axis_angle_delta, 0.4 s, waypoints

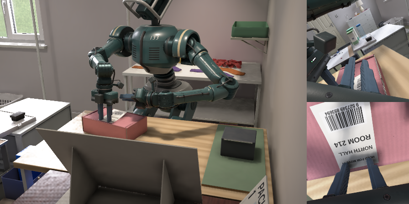R 552 98 86, 7 0 -100, -5 100 0, 34. L 439 112 150, 14 -99 -10, -75 -4 -66, 12. Base. Camera 1426 971 594, -77 -54 -34, -57 82 -2

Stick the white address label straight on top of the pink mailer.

right position: 0.0 0.0 -0.3; rotation: -0.88 0.12 -0.47 0.2; gripper: 3.4
left position: -3.7 -0.1 -0.7; rotation: 0.36 -0.91 -0.19 19.6
base: 0.0 0.0 0.0
